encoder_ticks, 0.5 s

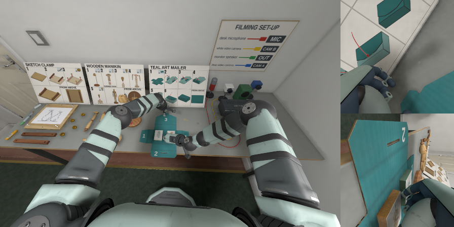R joints 98 11 31 109 -16 35 -125, 465 21 9, 64 2 -77, -2 100 1, 48, tips 8 -2 104, 10 80 105, 5 36 62, -8 34 54. L joints 86 3 60 44 40 4 -48, 665 63 12, -7 1 -100, -99 14 7, 29, tips 13 -11 91, 13 -68 91, 5 -36 63, -8 -34 56. Torso joints 733. Base. Camera 129 4 665, 63 3 -78, 5 -100 0
3166,2174,2406,3290,1861,2446,625,48,8,-2,104,10,80,105,5,36,62,-8,34,54,3030,2084,2736,2554,2504,2089,1498,29,13,-11,91,13,-68,91,5,-36,63,-8,-34,56,733,0,0,2048

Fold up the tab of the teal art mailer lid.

3157,2172,2401,3277,1860,2437,624,48,13,-2,105,12,80,106,5,36,62,-8,34,54,3031,2100,2736,2587,2500,2106,1505,29,13,-11,91,13,-68,91,5,-36,63,-8,-34,56,733,0,0,2048
